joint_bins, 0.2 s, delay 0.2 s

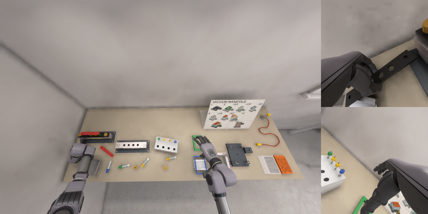R joints -38 9 127 22 -33 -18, 325 -255 208, 33 9 -94, 91 25 34, 96, tips 15 -12 123, 26 105 124, 5 106 125, -16 106 122, -40 102 103. L joints 0 27 53 -6 -66 108, 286 619 37, -1 -5 -100, 33 -94 5, 30, tips 15 -24 124, 22 -69 125, 5 -69 125, -12 -43 56, -28 -40 51. Torso joints 723. Base. Head 0 62. Camera 224 0 968, 47 0 -88, 0 -100 0

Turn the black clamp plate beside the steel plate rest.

128 128 128 128 128 128 255 128 128 128 128 128 128 128 128 128 128 128 128 128 128 128 128 127 134 133 108 147 40 128 128 128 128 128 128 128 128 128 128 128 128 128 128 128 128 128 128 128 128 128
